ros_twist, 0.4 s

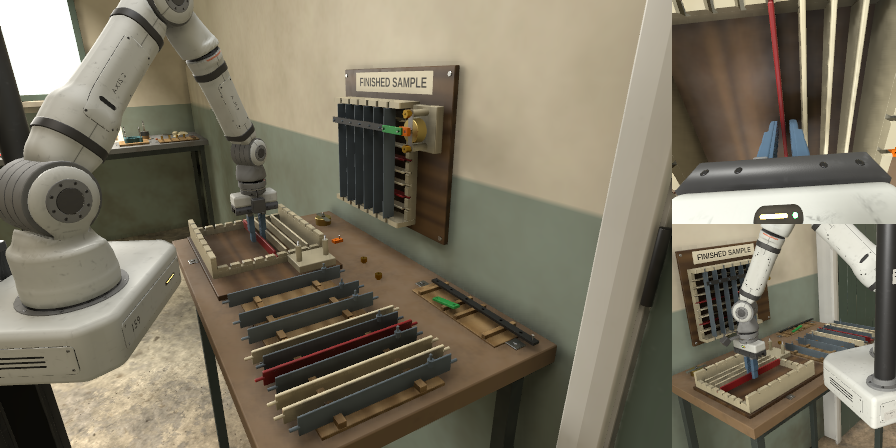R 297 401 21, 0 1 -100, 89 45 0, 15. Base. Camera 493 -622 423, 1 94 -34, 100 -2 -3

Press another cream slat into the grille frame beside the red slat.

twist: {linear: {x: 0.005, y: -0.011, z: 0.048}, angular: {x: -0.01, y: 0.02, z: -0.04}}
gripper: {position: 0.015}
cmd_vel: {linear: {x: 0.000, y: 0.000}, angular: {z: 0.000}}
